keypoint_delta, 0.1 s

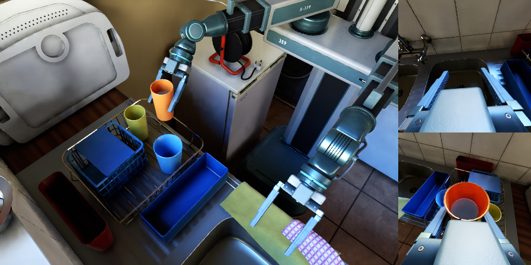R -111 634 582, -40 61 -68, -87 -1 50, 63. L 167 622 180, -56 56 -61, -74 0 68, 80. Camera 1740, 1 80 60, 100 -1 0

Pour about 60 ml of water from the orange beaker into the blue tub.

R500500500492499506509499496 L500500500500499500500499500
